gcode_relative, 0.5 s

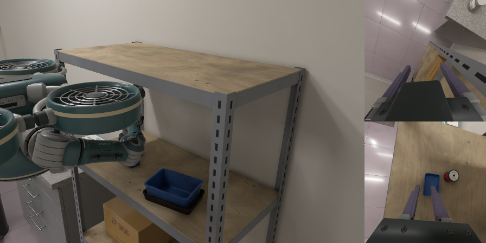R 420 39 80, 13 43 -89, 99 1 15, 29. L 227 278 33, 0 0 -100, 85 52 0, 80. Camera -254 -924 699, 68 63 -37, 69 -72 2

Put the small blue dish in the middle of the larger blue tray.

T1 G91 G1 X0.2 Y4.9 Z-4.0 A0.0 B-0.4 C-0.2 S29.1
